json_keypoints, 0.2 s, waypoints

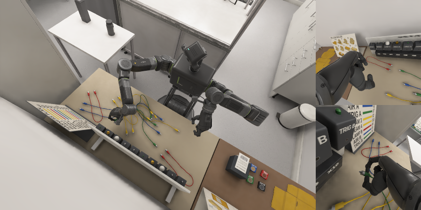R 608 -300 65, 17 5 -98, 10 -99 -3, 2, tips 20 33 107, 26 55 109, 6 45 63, -10 43 55, -22 42 51. L 469 175 325, 16 -23 -96, -82 -57 0, 19, tips 17 -23 106, 17 -70 107, 6 -44 74, -10 -40 66, -21 -39 59. Base. Camera 820 72 1105, -42 -16 -89, -51 85 9
{"right": {"points": [587.2, -306.0, 183.3, 606.8, -289.1, 65.6, 608.9, -310.8, 64.8], "thumb": [20.2, 33.2, 106.9], "index": [26.1, 55.3, 108.8], "middle": [6.4, 44.7, 62.8], "ring": [-9.8, 43.0, 55.2], "little": [-21.9, 41.8, 50.5]}, "left": {"points": [450.1, 202.2, 440.4, 453.0, 164.0, 325.1, 484.8, 186.1, 325.1], "thumb": [16.9, -23.3, 106.2], "index": [16.9, -70.4, 107.3], "middle": [6.3, -43.7, 74.0], "ring": [-9.8, -40.0, 65.9], "little": [-21.0, -38.9, 59.5]}, "base": [0.0, 0.0, 0.000]}

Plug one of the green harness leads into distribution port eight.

{"right": {"points": [583.8, -300.0, 127.4, 589.2, -288.9, 7.6, 592.3, -308.7, 7.6], "thumb": [21.9, 44.0, 101.4], "index": [21.2, 42.8, 99.8], "middle": [6.4, 45.3, 61.9], "ring": [-10.2, 42.6, 55.8], "little": [-22.2, 41.5, 51.0]}, "left": {"points": [449.2, 202.1, 440.8, 452.2, 164.1, 325.4, 484.2, 186.0, 325.5], "thumb": [16.5, -22.9, 107.2], "index": [16.5, -71.0, 107.3], "middle": [6.3, -43.7, 73.8], "ring": [-9.9, -40.0, 65.9], "little": [-20.7, -38.9, 59.4]}, "base": [0.2, 0.0, 0.001]}
